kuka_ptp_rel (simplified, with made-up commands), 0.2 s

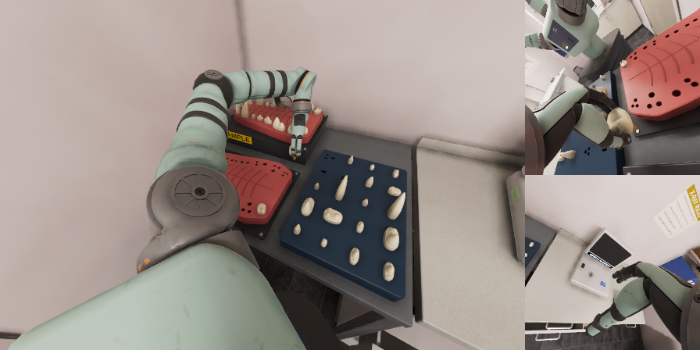R joints 147 67 -91 84 -109 115 -171, 429 -172 489, 0 0 -100, 100 0 0, 81, tips 13 -10 103, 18 89 104, 3 90 105. L joints 74 85 -79 73 -91 125 12, 406 450 80, 1 0 -100, 60 80 1, 44, tips 13 -10 104, 20 -67 105, 5 -67 105. Torso joints 308. Base. Head 58 44. Camera 69 72 468, 33 62 -71, 85 -52 -5

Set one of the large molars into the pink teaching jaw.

L: PTP_REL {A1 0.88, A2 2.11, A3 -2.13, A4 3.87, A5 -3.45, A6 2.57, A7 -8.18}
L: GRIP(29.7)
